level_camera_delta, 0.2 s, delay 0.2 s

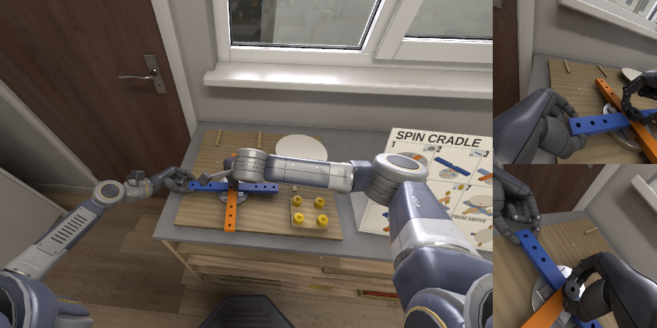R -43 533 370, 0 100 -1, -33 1 94, 25, tips 16 27 124, 24 68 125, 5 66 125, -10 43 56, -22 42 51. L -184 556 374, 80 60 -2, -3 0 -100, 13, tips 16 -27 124, 16 -66 125, 6 -45 63, -10 -43 56, -22 -42 51. Base. Head 0 50. Camera 605, 0 76 65, 100 0 0

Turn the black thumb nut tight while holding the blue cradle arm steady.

R498499500501601500487t500500500i500501500m500501500r500501500l501499500 L500500500500500500487t503480494i502520494m500500500r500500500l501501500 B500500500
